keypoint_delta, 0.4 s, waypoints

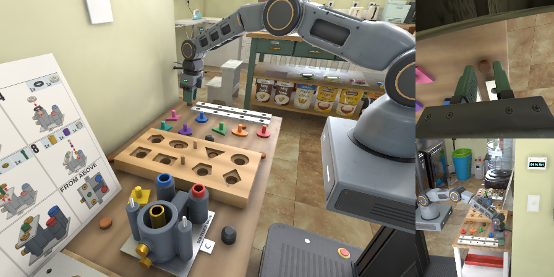R -66 345 841, -11 99 4, 37 0 93, 29. Base. Camera 380, 1 54 84, 100 -2 0

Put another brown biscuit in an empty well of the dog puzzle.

R500517499500500501500500501 B500500500
